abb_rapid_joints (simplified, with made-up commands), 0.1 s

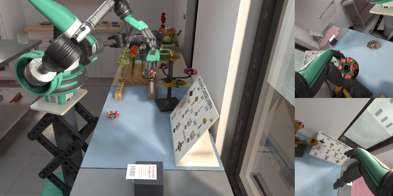R joints 127 28 -76 93 -93 103 -115, 453 -41 469, -1 0 -100, 100 0 -1, 96, tips 15 -12 123, 21 106 124, 4 106 125, -13 107 122, -28 104 102. L joints 87 68 -69 101 121 -83 -58, 439 227 239, 2 -1 -100, 5 100 -1, 76, tips 15 -1 124, 24 -94 125, 6 -90 125, -10 -41 59, -22 -41 54. Torso joints 290. Base. Camera 718 -1024 743, -20 86 -46, 97 23 1
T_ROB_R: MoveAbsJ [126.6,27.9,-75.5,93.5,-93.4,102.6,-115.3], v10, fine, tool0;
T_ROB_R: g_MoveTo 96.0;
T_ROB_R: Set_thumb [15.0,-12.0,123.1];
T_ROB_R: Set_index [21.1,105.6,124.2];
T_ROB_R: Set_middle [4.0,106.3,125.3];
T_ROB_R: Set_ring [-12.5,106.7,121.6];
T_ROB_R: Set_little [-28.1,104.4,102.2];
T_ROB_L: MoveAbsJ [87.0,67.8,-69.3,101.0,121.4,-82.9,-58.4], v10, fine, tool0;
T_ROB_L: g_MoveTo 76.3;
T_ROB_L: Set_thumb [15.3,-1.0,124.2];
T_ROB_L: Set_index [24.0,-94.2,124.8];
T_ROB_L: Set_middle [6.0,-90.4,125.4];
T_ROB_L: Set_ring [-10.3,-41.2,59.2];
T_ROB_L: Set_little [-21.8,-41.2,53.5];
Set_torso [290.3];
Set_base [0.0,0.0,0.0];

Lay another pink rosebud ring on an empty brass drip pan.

T_ROB_R: MoveAbsJ [126.5,27.9,-75.5,93.4,-93.4,102.6,-115.4], v20, fine, tool0;
T_ROB_L: g_MoveTo 61.3;
T_ROB_L: Set_thumb [14.8,-7.7,125.2];
T_ROB_L: Set_index [23.3,-89.1,125.2];
T_ROB_L: Set_middle [6.2,-89.2,125.4];
T_ROB_L: Set_ring [-10.0,-41.2,59.5];
T_ROB_L: Set_little [-21.1,-40.3,54.2];
Set_base [0.1,0.2,0.0];
